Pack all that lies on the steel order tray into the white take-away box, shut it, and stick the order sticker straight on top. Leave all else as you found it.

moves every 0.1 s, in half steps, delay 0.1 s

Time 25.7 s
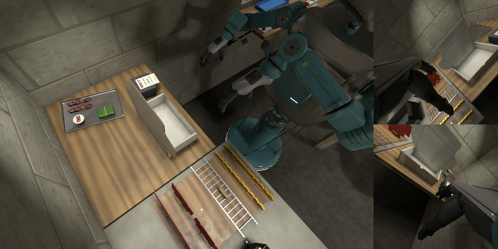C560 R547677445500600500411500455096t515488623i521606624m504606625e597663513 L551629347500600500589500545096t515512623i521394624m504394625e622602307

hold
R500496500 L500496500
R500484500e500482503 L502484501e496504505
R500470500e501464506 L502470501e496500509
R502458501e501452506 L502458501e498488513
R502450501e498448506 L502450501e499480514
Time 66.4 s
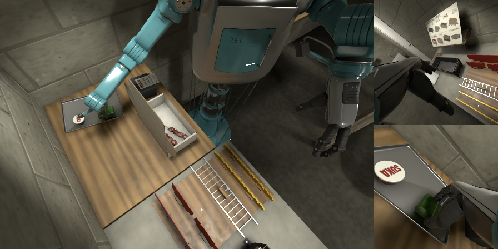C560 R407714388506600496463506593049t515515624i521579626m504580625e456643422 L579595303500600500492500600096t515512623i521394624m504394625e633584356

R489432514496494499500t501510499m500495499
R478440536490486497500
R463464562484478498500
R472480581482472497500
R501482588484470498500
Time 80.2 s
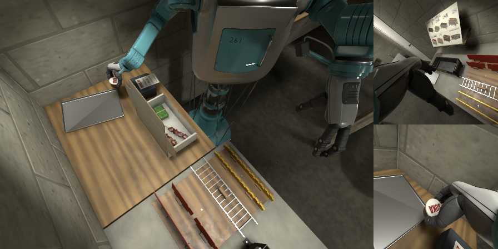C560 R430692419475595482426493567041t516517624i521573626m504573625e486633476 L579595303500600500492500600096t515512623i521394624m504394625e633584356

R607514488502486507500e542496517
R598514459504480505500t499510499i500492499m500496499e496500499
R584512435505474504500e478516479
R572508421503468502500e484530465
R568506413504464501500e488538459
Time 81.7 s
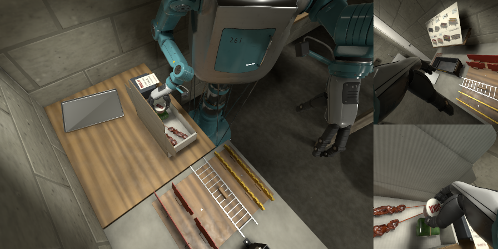C560 R483693380500599486401498483041t515517624i522573625m504573625e481645459 L579594303500600500492500600096t515512623i521394624m504394625e633584356

R543502480510468493500
R535508484509474494500
R523510490507484498500e490506480
R511506496504492498500e493504490
R503502500501498498500e497500498
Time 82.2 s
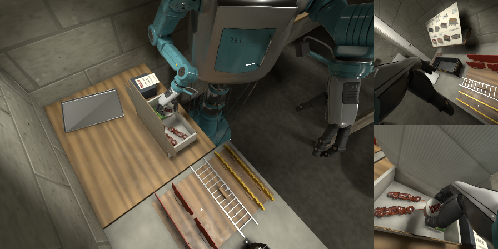C560 R491695377506600494407504464041t515517624i522573625m504573625e478647454 L579595303500600500492500600096t515512623i521394624m504394625e633584356

hold
hold
R500516500500490500500
R500534500500480500500
R498560499500482500500
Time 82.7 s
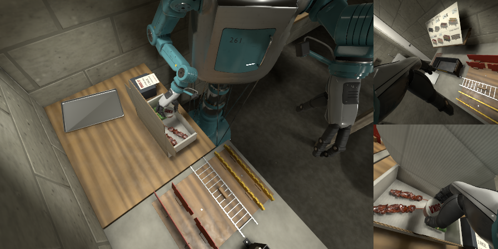C560 R491698377507600495410504458041t515517624i522573625m504573625e476646455 L579594303500600500492500600096t515512623i521394624m504394625e633584356

R499580502498490499500
R500574500e502504494
R502554501e502506491
R500536500
R500526500
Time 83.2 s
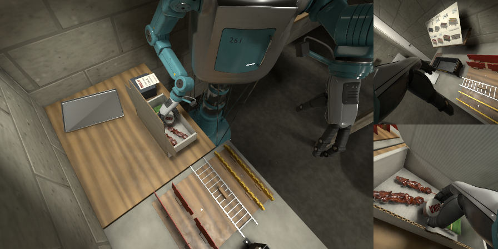C560 R491715377508600494412504454041t515517624i522573625m504573625e476646454 L579595303500600500492500600096t515512623i521394624m504394625e633584356

R500514500
hold
hold
Rt501507499i500495499 Lt500498501i500502501m500503500
Rt500502500i500498500m500499500 Lt500492501i500508501m500508500
Rt500499500i500501500m500501500 Lt500489501i500511501m500512500
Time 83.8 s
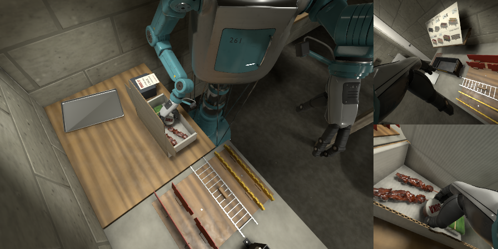C560 R491717377508600494412504454042t515516624i522574625m504573625e477647453 L579594303500600500492500600092t515507624i521401626m504399625e633584356

Rt500499500i500501500m500502500 Lt500488500i500513500m500512500
Rt500499500i500502500m500502500 Lt500488500i500511500m500512500
Rt500498500i500502500m500503500 Lt500488500i500511500m500512500
Rt500495500i500507500m500507500 Lt500486500i500512500m500512500
Rt500490500i500511500m500512500 Lt500487500i500511500m500512500
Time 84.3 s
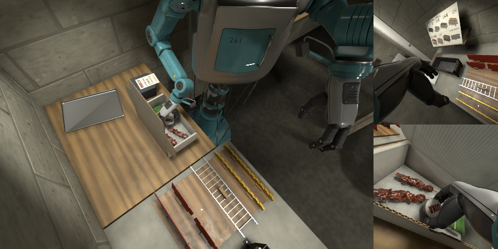C560 R491717377508600494412504454052t515512624i522579625m504579625e477647453 L579594303500600500492500600053t515487624i521420626m504419625e633584356

Rt500492500i499510500 Lt500489500i500512500m500512500
Rt500496500 Lt500491500i500505500m500507500
Lt500498500i500506500m500505500
Lt500498500m500503500
Lt500499500m500501500
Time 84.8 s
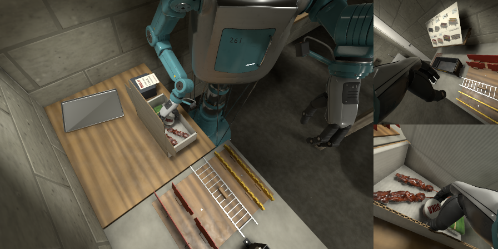C560 R491717377508600494412504454066t515506624i521587625m504587625e477647453 L579594303500600500492500600033t515478624i521430626m504430625e633584356

Lt500489498i500507498m500504499
R500498500 L503502500t500499500i500501500m500501500
R500482500 L511516496496500505500t500501500i500499500e526508505
R500462500 L524532491491500508500t500503501i500497501e550518510
R500442500 L541554486488500513500e567544518
